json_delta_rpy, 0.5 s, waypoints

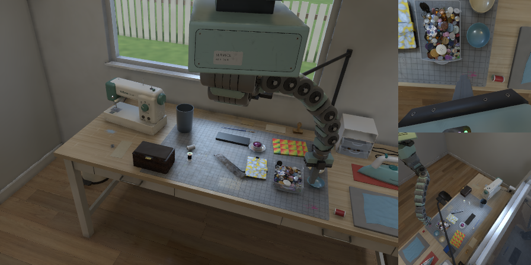R 411 -453 134, 0 0 -100, 0 -100 0, 0. Base. Camera -656 75 1060, 84 0 -55, 3 -100 4

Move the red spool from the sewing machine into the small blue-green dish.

{"arm": {"position": {"x": -0.9, "y": -1.1, "z": 0.1}, "rotation": {"roll": 0.0, "pitch": 0.1, "yaw": -0.1}, "grip": 0.01}, "base": {"forward": -30.0, "left": -93.1, "turn_left": 5.6}}
